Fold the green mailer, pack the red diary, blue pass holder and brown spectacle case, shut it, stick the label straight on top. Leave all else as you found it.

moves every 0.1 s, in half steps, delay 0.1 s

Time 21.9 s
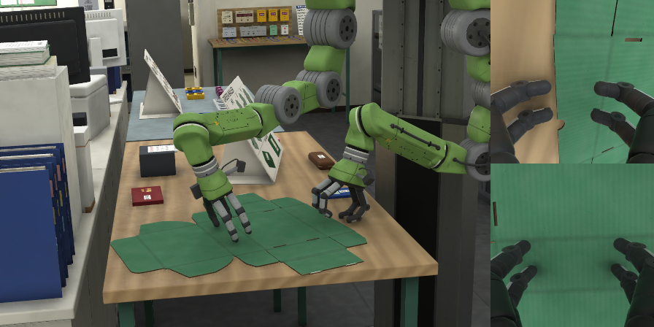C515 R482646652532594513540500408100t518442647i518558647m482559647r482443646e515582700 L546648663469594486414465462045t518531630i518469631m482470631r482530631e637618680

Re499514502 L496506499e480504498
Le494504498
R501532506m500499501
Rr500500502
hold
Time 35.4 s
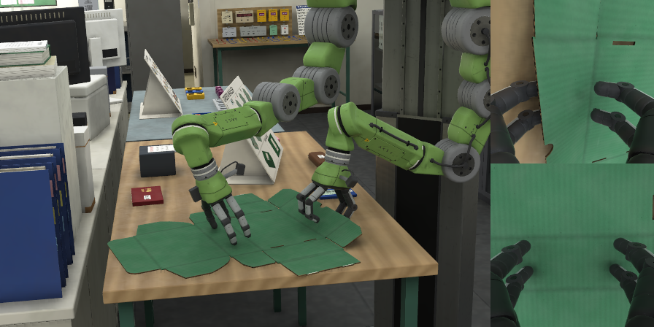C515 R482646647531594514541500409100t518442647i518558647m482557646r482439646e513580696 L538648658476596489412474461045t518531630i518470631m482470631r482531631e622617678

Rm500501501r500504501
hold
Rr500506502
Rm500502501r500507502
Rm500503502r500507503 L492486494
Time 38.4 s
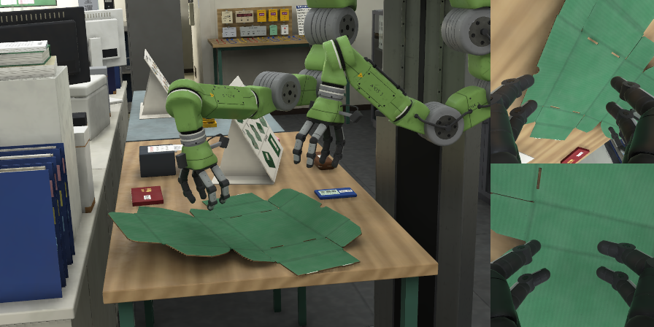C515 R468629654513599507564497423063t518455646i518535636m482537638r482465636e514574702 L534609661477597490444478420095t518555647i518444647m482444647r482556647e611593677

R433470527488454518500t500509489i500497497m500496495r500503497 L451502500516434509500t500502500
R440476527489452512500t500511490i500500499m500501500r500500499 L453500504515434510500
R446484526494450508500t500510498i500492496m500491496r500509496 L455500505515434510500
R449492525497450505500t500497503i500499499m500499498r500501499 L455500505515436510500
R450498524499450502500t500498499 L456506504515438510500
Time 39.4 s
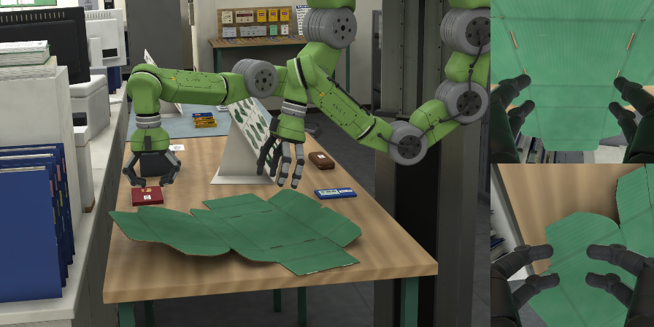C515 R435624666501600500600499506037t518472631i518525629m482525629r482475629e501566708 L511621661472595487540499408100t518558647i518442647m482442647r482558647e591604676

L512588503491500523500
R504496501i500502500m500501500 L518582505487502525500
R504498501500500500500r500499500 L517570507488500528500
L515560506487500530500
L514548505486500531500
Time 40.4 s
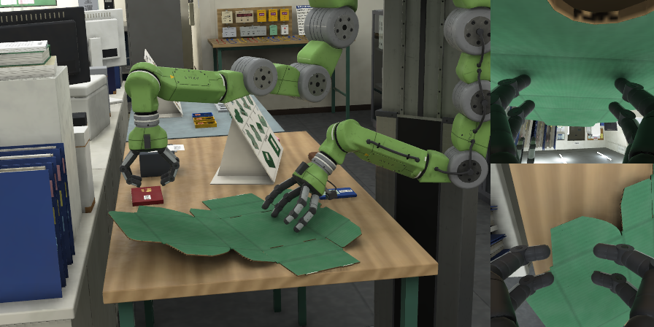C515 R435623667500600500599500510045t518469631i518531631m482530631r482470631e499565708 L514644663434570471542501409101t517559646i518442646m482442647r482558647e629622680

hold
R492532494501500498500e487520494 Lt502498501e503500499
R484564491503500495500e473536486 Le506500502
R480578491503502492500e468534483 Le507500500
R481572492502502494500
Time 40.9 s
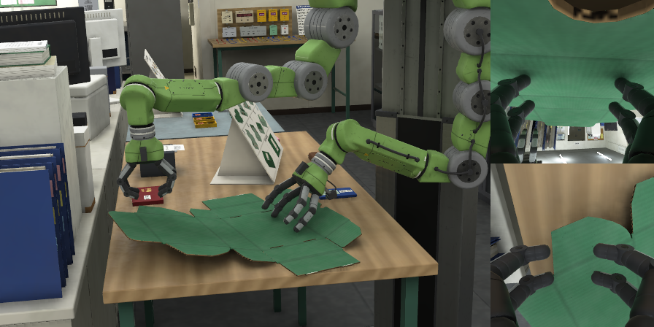C515 R433632665503600502599497510045t518469631i518531631m482530631r482470631e496568706 L514644663434570471541501409101t518559646i518442646m482442647r482558647e629622680

R499556494 Li500501501
R516536499500500500500 Lt502497501
R528510502
R537488503498498503500
R545458509496496509500t500504500i500497499m500497500r500505499
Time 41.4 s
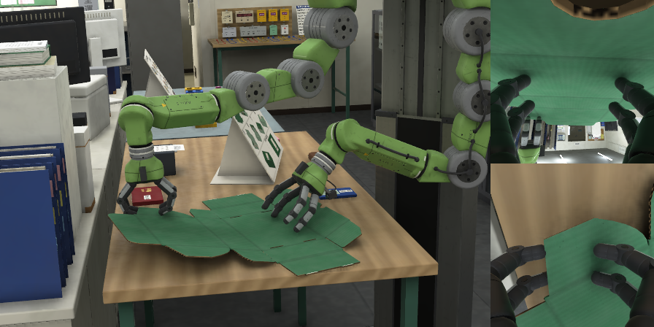C515 R434641665505600502599495509048t518467631i518531631m482530630r482467631e495573705 L514644663435570471541501409101t518559646i518442646m482442647r482558647e629622680

R543424515493494517500t500505499i500492498m500493498r500508498 Lt502496501
R549412521492490522500t500507498i500489496m500490496r500511496
R557416527491488523500t500500499i500502500m500503500r500499500
R565424530493486524500t500498500i500506502r500495501 Lt502496501
R571432534492484526500t500496501r500493502
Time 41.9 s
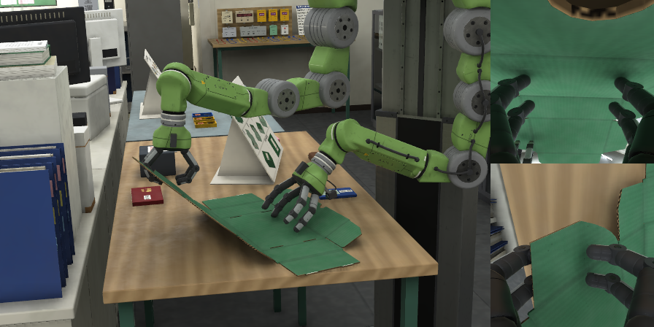C515 R447622670486599494597515517037t518472630i518525629m482525629r482474629e514581715 L514644663435570471541500409101t518559647i518441647m482442647r482558647e629622680

R574442537490482525500e590532557 Le507500500
R570452536490482522500t500499500e579542552 Lt502496501i500502501e509500501
R543472522494490513500e546526532
Re515506510
R501500498t500501500 Lt502495501
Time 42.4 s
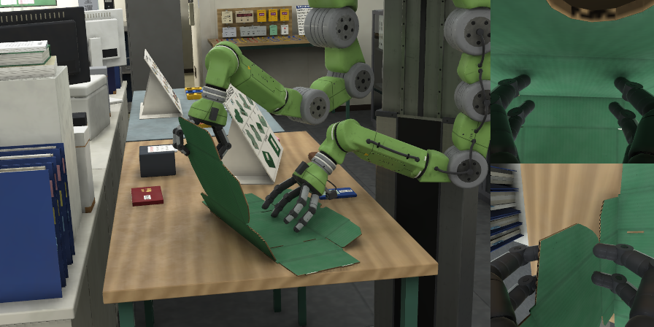C515 R462610678469593483590535527046t518468631i518530631m482530630r482468631e535589729 L514644663434570471541500409101t518559647i518441647m482442647r482558647e629622680

Rr500502500 Li500502500
hold
R499500497500498500500r500502499 B500501499
R499500494t500502500 L505528496501500496500i500503501 B499501497
R498500492500498500500r500502499 L505528493 B499502495
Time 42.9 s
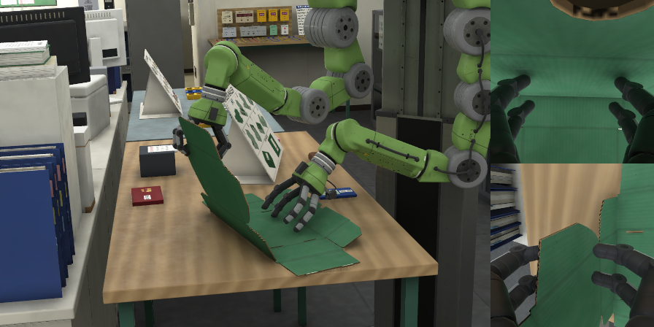C515 R462610678470594483590534527046t518469631i518530631m482530630r482469631e535589728 L514644663435570470541500409101t518559647i518442646m482442647r482558647e629622679

R498500489500496500500t500501499 L503528492501498496500 B499504494
R496500485t500501499r500502499 L503528492 B498505492
R496500481500496500500 L503528488499496497500t502494500 B497506490
R495500479500494500500 L503528488499496497500 B497506488
R494500477499494502500 L502528487501496496500t502494500 B498507486
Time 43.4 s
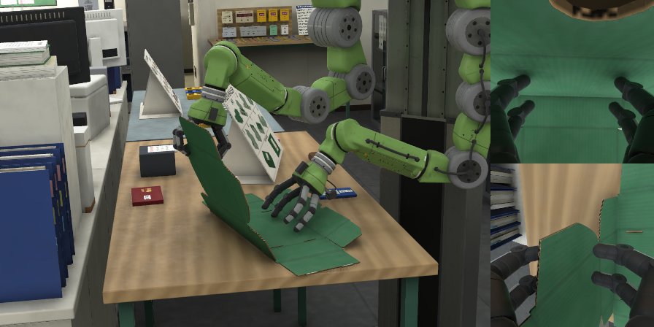C515 R462610678470594483590534527044t518470630i518530631m482530630r482470630e535588728 L514644663434569470541500409101t518559647i518441646m482442647r482558647e629622678

R495500475499494502500 L503526485501494496500 B497508485
R492500473500494500500 L501526484501492496500t502493501i500503501 B496509483
R493498471500492500500 L501526481501492496500 B496510482
R493498468500492500500r500501500 L501526481501492496500 B496511481
R492500465499492502500 L501526481501492496500t502493501 B496511480
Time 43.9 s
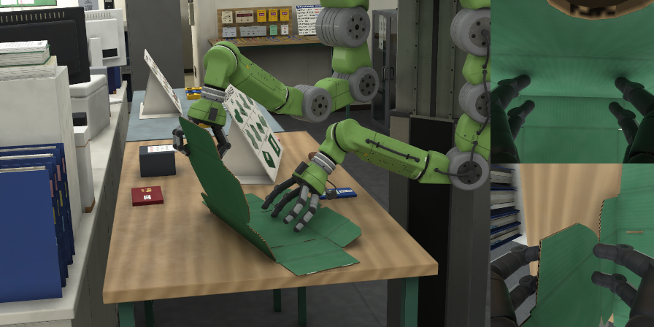C515 R462610678470594483590533528044t518470630i518530631m482530630r482470630e537587727 L514644663434570471541500409101t519559646i518441646m482442647r482558647e629622675

R492500465499492502500t500499500 L502526480499490497500 B496512479
R490500464500490500500 L500526478499490497500 B495512478
R490500462500490500500 L500526478501490496500t502493502 B495513477
R493500461499490502500 L500526478501490496500i500505502 B495513476
R491500460499490502500 L501526477501490496500 B495513475
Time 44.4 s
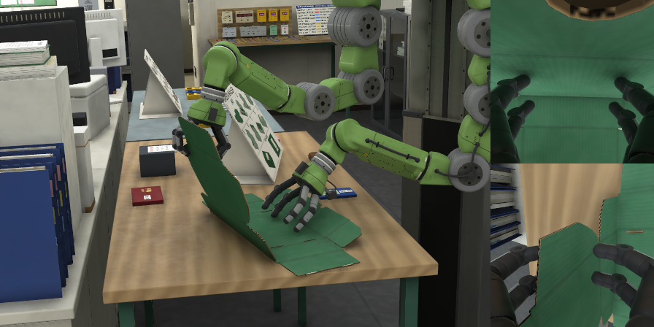C515 R462610677470594483590534528045t518469630i518530631m482530630r482470631e539586725 L514644663434570471541500409101t519559646i518441646m482442647r482558647e628621672

R491498460500490500500 L500528476501490496500 B495513475
R490500462500490500500r500501500 L499528477501490496500t502492501i500504501 B495513476
R488500460499490502500 L500528476501490496500 B495513476
R488500460499490502500 L500528476499490497500 B495513476
R490500462499490502500t500501501 L499528477499490497500t502491501 B495513476
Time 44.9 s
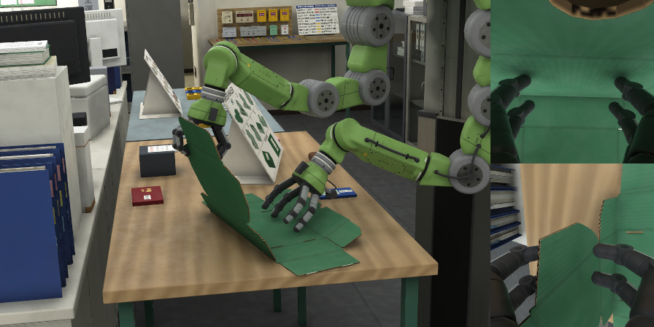C515 R462610677470594483590534528045t518469630i518530631m482530630r482469631e541583723 L514644663434570471541500409101t519559647i518442647m482442647r482558647e627621667

R492498463499492502500 L499528477501490496500 B495513477
R490500464500492500500 L500528478501490496500 B495513477
R490500464498490499500t500501500 L500528478501490496500 B495512478
R491500467497492501500 L500528478501492496500 B496511479
R492500470499492502500 L501528481501492496500 B496511480
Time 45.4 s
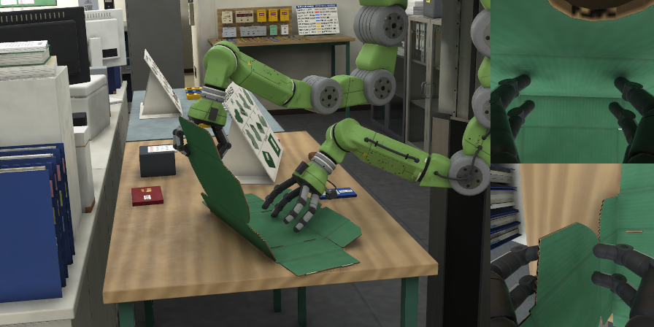C515 R462610677470594483590533528045t518469631i518530631m482530630r482469631e543581722 L514644663434570471541500409101t518559647i518442647m482442647r482558647e627621663

R492500470500492500500t500501499 L500528483499492497500 B496510481
R493500471500494500500 L501528484499494497500 B496509483
R493500475499494502500 L501528484501494496500t502490501 B496509484
R493500478499494502500t500500499 L502528487501494496500i500504501 B497508485
R496500481500494500500r500501499 L503528488501494496500t501490500i500504500 B497507487
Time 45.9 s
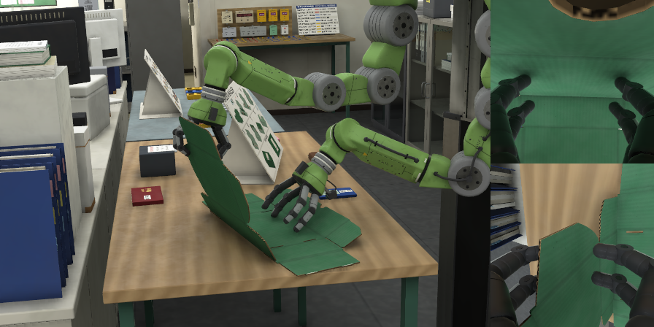C515 R462610678470594483590534527044t518470631i518530631m482530630r482470631e545579720 L514644663434570471541501409101t518559647i518442647m482442647r482558647e626621660

R495500482 L502528489 B498506489
R496500488499496502500 L504526491501496496500t502489501 B498505491
R497498491 L505526493t502489501 B498504493
R497500493500498500500 L505526496 B499503494
R501500496 L507526497499500497500 B499502496
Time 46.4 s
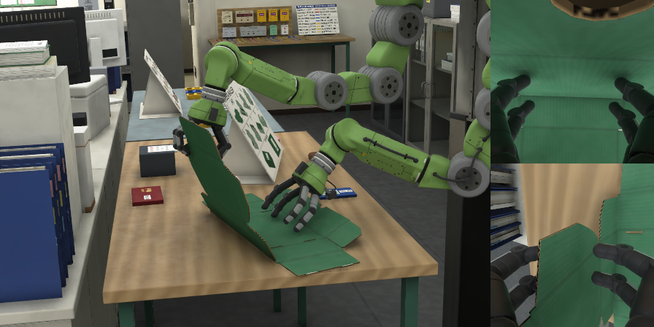C515 R462610678470594483590534527045t518470630i518530631m482530630r482470630e547577720 L514644663435570471541501409101t518559646i518442646m482442647r482558647e626620659

R499498497
Li500505502
L507526500t502488502
Rt500500501
hold
Lt503489501i500504501
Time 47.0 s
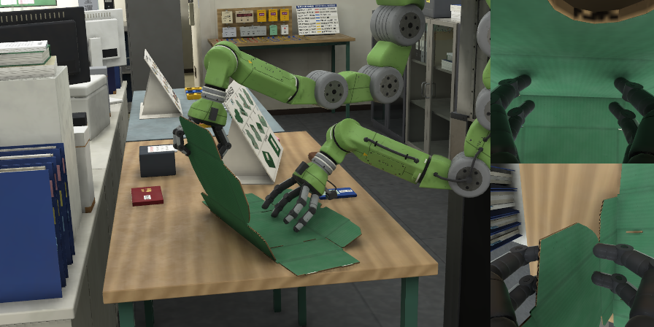C515 R462610678470594483590534527045t518469631i518530631m482530630r482470630e547577719 L514644663434569471541501409100t518558647i518442647m482442647r482558647e626620658

Rr500500501
hold
L506528499501500496500
Rr500501500
Rt500501499r500501499 L500500500500500500500
L500506500
L500516500501502498500i500502500
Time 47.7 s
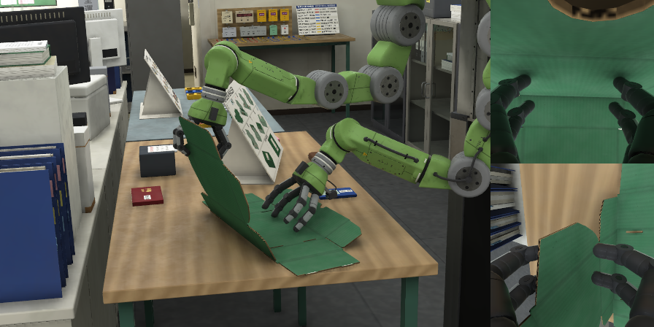C515 R462610678470594483590534527045t518469631i518530631m482530630r482469631e547577719 L514644663434570471541500409095t519555647i518443647m482442647r482558647e626620658

Rr500501499 L503526499t501497501i500498500
L504534498502502497500t501498501i500497499
R525494510497494505500 L504536498t501499501i500496499
R557488527492486512500 Lt501500501i500495499
R578488539490484510500 Lt501501501i500494499
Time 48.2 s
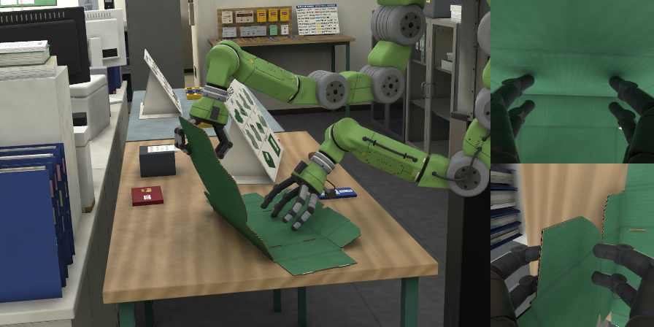C515 R464609679469593482589535528044t518470630i518530631m482530630r482469631e549578721 L513644664434569471541500409090t519552647i518446647m482442647r482558647e625620659

R582492539491484506500 L505536496t501503501i500493500
R582500537493486500500 Lt501504500i500492499
R581508534493490495500r500502499 Lt501505500i500491499
R579518533495494494500 Lt501506500i500490499
R578526532498498492500 Lt502506500i500489499
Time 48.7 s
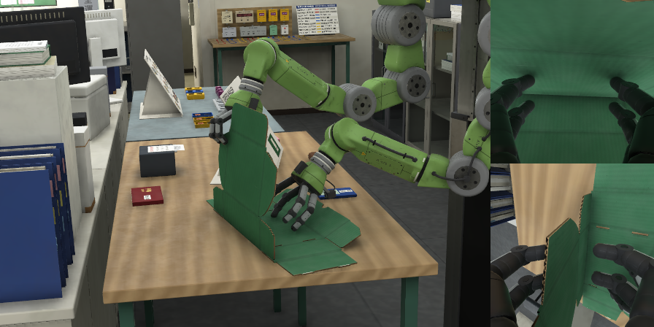C515 R486608689467589470583543536044t518470630i518530631m482530630r482469631e569589732 L513644664434569471541501409091t518554647i518447647m482442647r482558647e625620659

R575534532501498488500r500503500 Lt502507500i500488499
R573540531503498485500 Lt502508500i500487499
R570546529508500481500 Lt502508499i500487498
R565550525511500476500 Lt503509499i500487498
R523522509506500487500 Lt503509499
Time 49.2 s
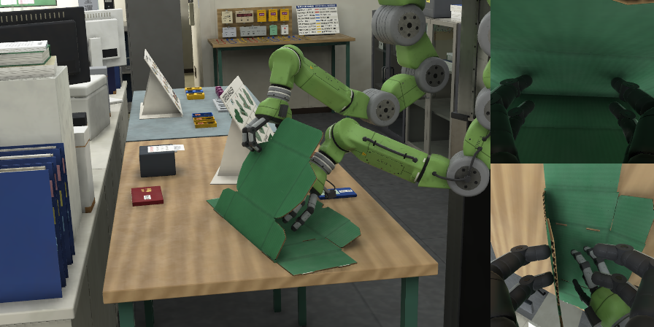C515 R507616698476592470586535537044t518470630i518530631m482530630r482470631e586594739 L513644664434569471541501409097t518555647i518442647m482442647r482558647e625620659

R465480483498500506500 Lt503510499
R428456467494500515500r500499500 Li500495499
R417458462494500515500 Lt504510499i500496499
R413464460497502512500 Li500497500
R411470461499502512500r500499500 Lt504510499i500498500
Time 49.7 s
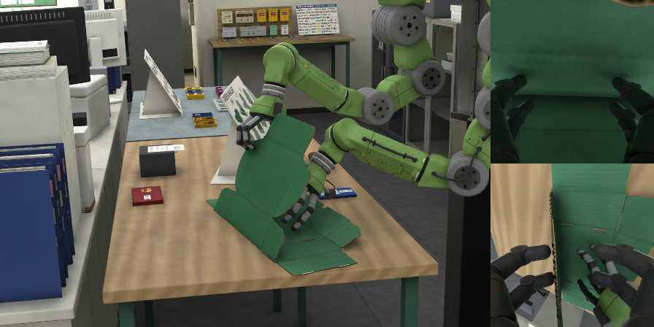C515 R499612695473591470585538537044t518470630i518530631m482530630r482470630e579592736 L513644664434569471540500408103t518556647i518437646m482442647r482558647e625620659

R409478459503504509500 Lt502504499i500502501m500502500r500498500
R408486457505508506500 Lt501497500i500510502m500509501r500492501
R407494455509512501500 Lt501491500i500517502m500515501r500485501
R404500456511516495500 Lt501490501i500519502m500514501r500486501
R405504459511518488500 Lt501493501i500516502m500505500r500494500
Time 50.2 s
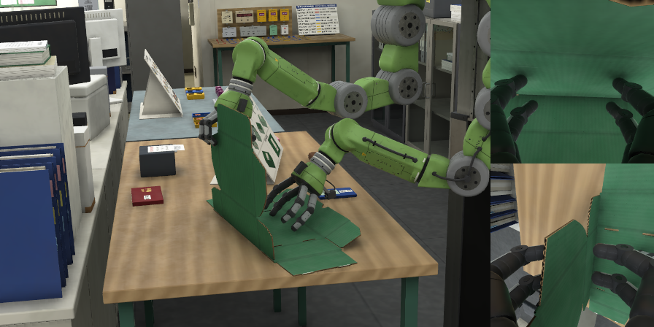C515 R475607684467591475585540534044t518470630i518530631m482530630r482469631e559585727 L513645664434569472540501408103t517556646i518437646m482449647r482551648e625620659

R408506461512518486500 Lt501496501i500513502m500497500r500503500
R416504474509516487500 Lt502498501i500510502m500493500r500507500
R430504493505510486500 Lt502499500i500508501m500492499r500508499
R457512524504500483500 Lt502500500i500507501m500494499r500506499
R491522559505488479500 Lm500495499r500505499
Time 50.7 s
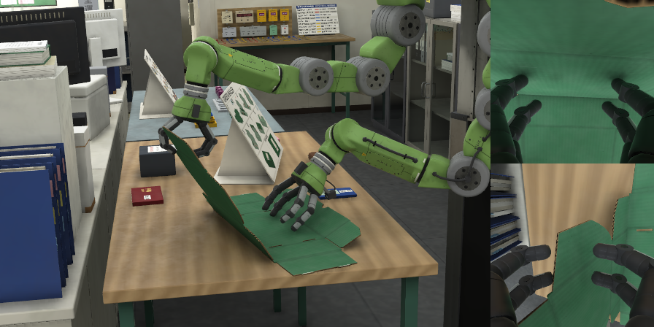C515 R453609677478597488594524524044t518470630i518530631m482530630r482469631e535565715 L513645664434570472540501408100t517555646i518439646m482450648r482550648e625620659

R515532581504484476500 L502514489501500488500t502488501i500521502m500514500r500487500
R526542583504482476500 L499480487507500476500t502476500i500538499m500532497r500469497
R531562572505484479500r500507501 L494464481512502469500t501464496i500555493m500547490r500453490
R530570552506490485500r500506500 L485470475513502467500t500469493i500545488m500540487r500459487
R530572530504494491500r500502500 L485490468513500467500t500515501i500481501m500478502r500522502
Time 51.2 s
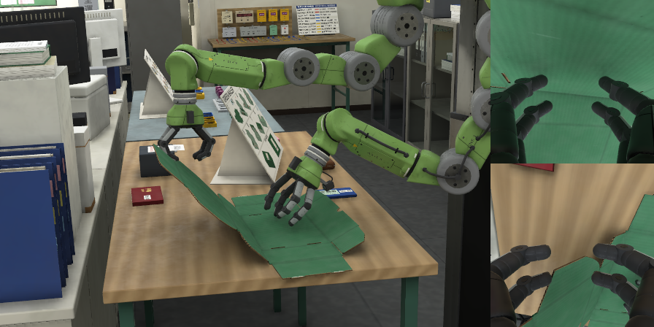C515 R455618696499600490593504538044t518470630i518530631m482530630r482468631e530562724 L512641662444580476540501408046t518533646i518471645m482474645r482526645e618618659

R527566514 L489498473511500474500
R515536503r500499500 L497500486505500486500r500537507
Lt500509500r500516500
hold
R506502499 L500500493503500495500
